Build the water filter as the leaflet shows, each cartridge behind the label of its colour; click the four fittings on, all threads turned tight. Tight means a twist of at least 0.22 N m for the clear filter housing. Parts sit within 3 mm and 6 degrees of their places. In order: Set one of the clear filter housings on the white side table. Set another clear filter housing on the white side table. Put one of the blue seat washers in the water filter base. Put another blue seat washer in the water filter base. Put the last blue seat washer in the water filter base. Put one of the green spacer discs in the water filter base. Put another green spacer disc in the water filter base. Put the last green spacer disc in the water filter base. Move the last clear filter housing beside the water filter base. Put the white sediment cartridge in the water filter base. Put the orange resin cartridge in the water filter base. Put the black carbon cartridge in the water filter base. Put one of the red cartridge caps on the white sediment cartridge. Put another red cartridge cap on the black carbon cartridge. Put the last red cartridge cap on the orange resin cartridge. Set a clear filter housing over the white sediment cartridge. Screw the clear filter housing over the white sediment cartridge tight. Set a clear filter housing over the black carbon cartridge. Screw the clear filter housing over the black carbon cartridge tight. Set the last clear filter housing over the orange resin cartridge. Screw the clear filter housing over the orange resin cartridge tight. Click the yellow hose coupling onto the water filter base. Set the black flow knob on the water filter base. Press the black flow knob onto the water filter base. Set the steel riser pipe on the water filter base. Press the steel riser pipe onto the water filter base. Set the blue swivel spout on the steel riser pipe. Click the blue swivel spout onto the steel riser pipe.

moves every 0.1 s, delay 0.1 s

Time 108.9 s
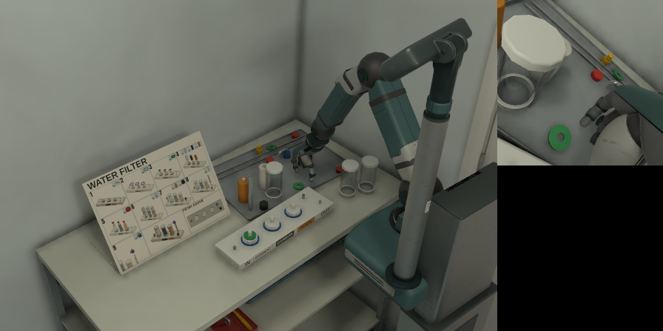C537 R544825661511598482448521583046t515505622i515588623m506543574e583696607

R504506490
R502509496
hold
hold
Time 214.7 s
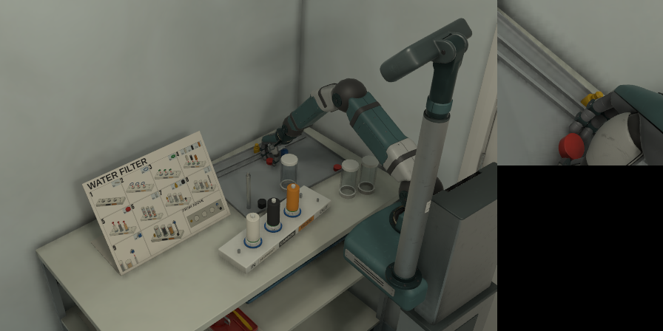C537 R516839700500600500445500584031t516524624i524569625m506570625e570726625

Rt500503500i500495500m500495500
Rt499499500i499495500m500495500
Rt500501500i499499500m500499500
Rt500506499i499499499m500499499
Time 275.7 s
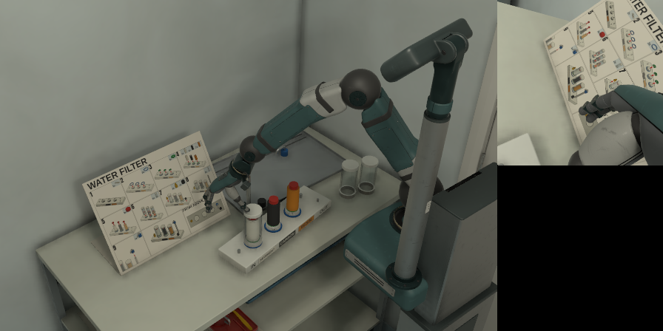C537 R482803592516599496405517526096t514487621i524606624m507606626e567690572

R500502505500501501500t498506501
Rt498506501
Rt498506501
R500502501t499506501
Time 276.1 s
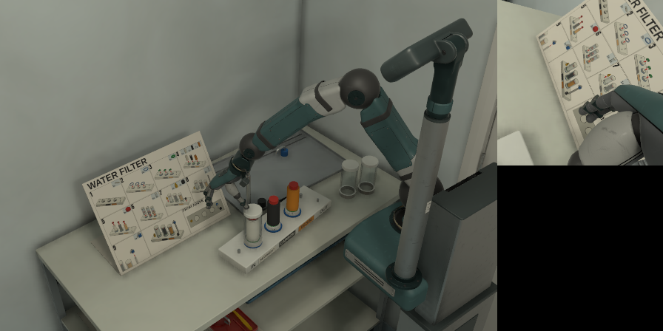C537 R482803595516599495406517529096t515487621i524606624m507606626e567690574

R504502507500501501500t502506502
R508502512500503501500t497506502
R512502512500503501500
R516502509501502501500
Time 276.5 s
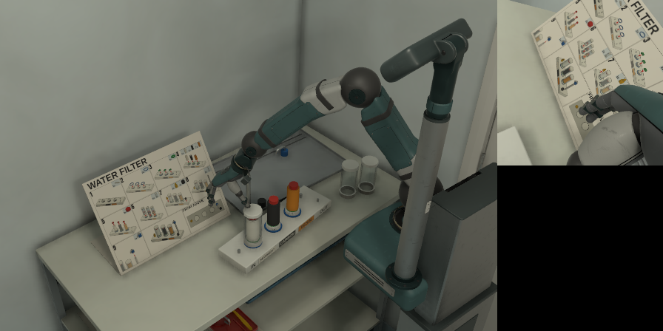C537 R484803598516599494407517532096t518488622i524606624m507606626e568690574

R518502503501501501500
R517503498t498503500
R515503492500499501500t501502500
R513503487500498501500t497502500
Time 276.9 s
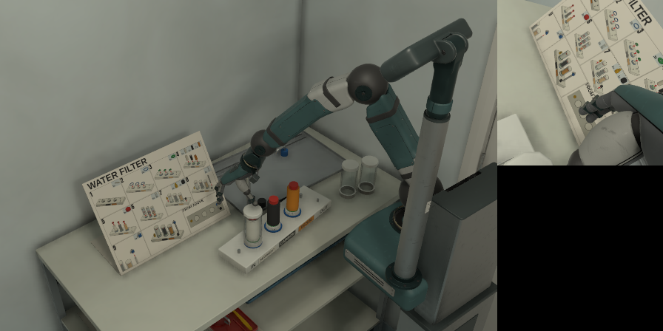C537 R490802599515599494407516533096t515492622i524606624m507606626e571687574

R508503483500496501500t498501500
R504503482501496501500
R502504487t503499500
R502503494500499500500t502500500
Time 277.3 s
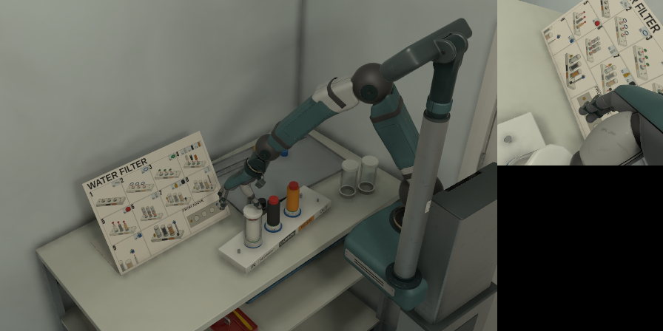C537 R492803593515599495406516529096t509493622i524606624m507606626e574685572

Rt504500501
Rt503500501
Rt504500501
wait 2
Rt503500500
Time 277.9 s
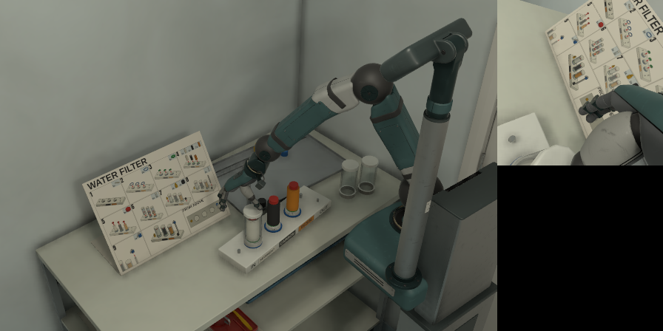C537 R492803592516599495406517528096t508493622i524606624m507606626e574685572

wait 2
Rt505500501
Rt503500501
Rt505500501
Rt503500501
Rt505500501
hold
Rt503500500
Rt505499500
R502501499501500502500t506508504i500490502m500493500
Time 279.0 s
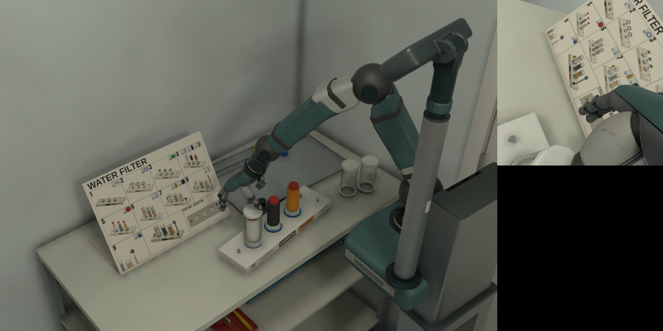C537 R493803592516599495406517528096t508493622i524606624m507606626e574685572

R504496498502498503500t507508503i500484501m500488499
R508492497504495504500m500489500
R512493495506492506500t506507501i500496500m500490500
R515495494508489507500t502500500i500499500m500495500
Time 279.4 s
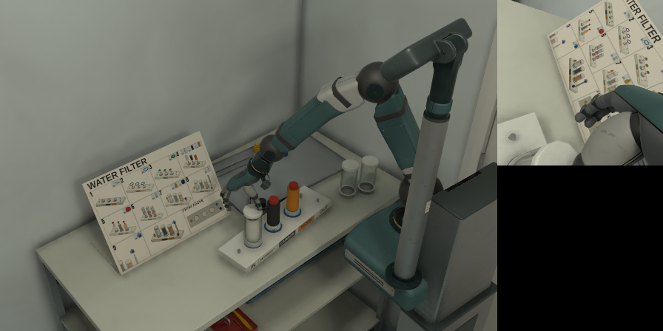C537 R495800592512599500404512524077t514501625i524591625m507595625e577684571

R516497493509488507500t501500500m500496500
R515500494509490506500m500499500
R509507496505494504500t500508500i499495500m500496500
R504512498502497502500t500503500i500498500m500498500
